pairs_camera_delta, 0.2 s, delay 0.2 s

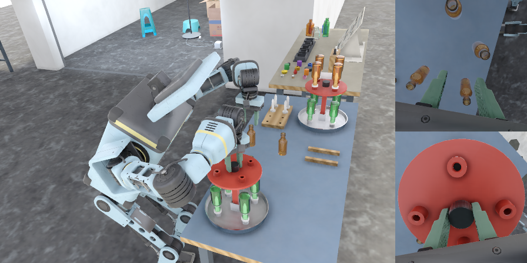R 132 125 1200, 11 84 53, -88 33 -34, 35. L 230 -45 1456, 10 83 54, -87 -19 46, 44. Base. Camera 995, -11 -83 -54

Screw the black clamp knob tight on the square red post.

R: position x=+0 y=-1 z=-1 rotation rx=+6.0 ry=+43.0 rz=+26.8 grip=-6 | L: position x=+0 y=+0 z=+0 | base forward=+0 left=+0 turn_left=+0.0
